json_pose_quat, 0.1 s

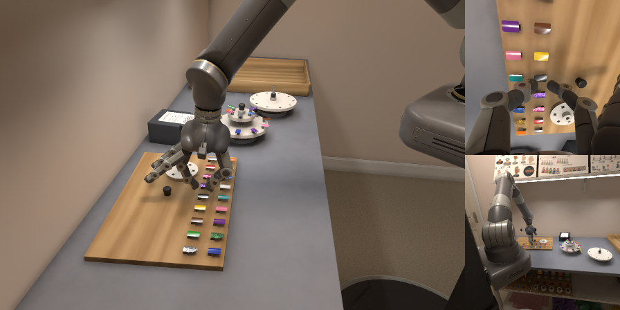R 486 422 66, 7 6 -100, 73 68 9, 15, tips 0 -20 176, 30 125 157, 0 18 178, -30 125 157. Base. Camera -113 880 580, 63 -59 -50, -67 -74 2
{"arm": {"position": [0.486, 0.422, 0.066], "rotation": [0.020, 0.399, 0.916, 0.039], "gripper": 0.015, "thumb": [0.000, -0.020, 0.176], "index": [0.030, 0.125, 0.157], "middle": [0.000, 0.018, 0.178], "ring": [-0.030, 0.125, 0.157]}, "base": [0.000, 0.000, 0.000]}

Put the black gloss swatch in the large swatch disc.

{"arm": {"position": [0.486, 0.422, 0.061], "rotation": [0.020, 0.398, 0.916, 0.039], "ring": [-0.030, 0.124, 0.157]}}
